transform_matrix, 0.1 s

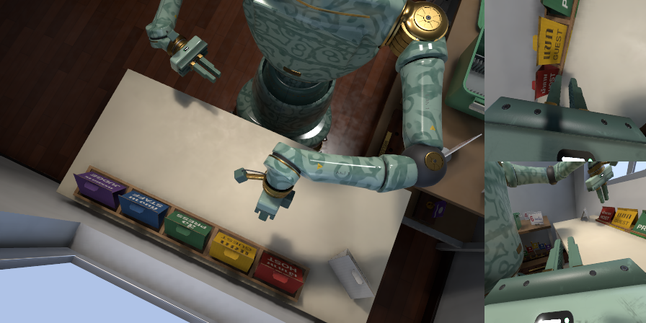R 307 -191 131, 26 97 0, 96 -26 10, 12. L 604 99 168, 42 3 -91, -91 0 -42, 16. Base. Camera 703 78 1062, -21 -9 -97, -42 91 0
right matrix: -0.092 0.961 0.261 0.307 0.029 -0.259 0.965 -0.191 0.995 0.097 -0.004 0.131; gripper: 0.012
left matrix: 0.014 -0.908 0.419 0.604 -1.000 -0.003 0.028 0.099 -0.024 -0.419 -0.908 0.168; gripper: 0.016
base: 0.000 0.000 0.000

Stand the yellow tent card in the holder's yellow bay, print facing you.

right matrix: -0.092 0.961 0.262 0.307 0.029 -0.260 0.965 -0.191 0.995 0.096 -0.004 0.131
left matrix: 0.015 -0.913 0.408 0.569 -1.000 -0.003 0.030 0.099 -0.027 -0.408 -0.912 0.169
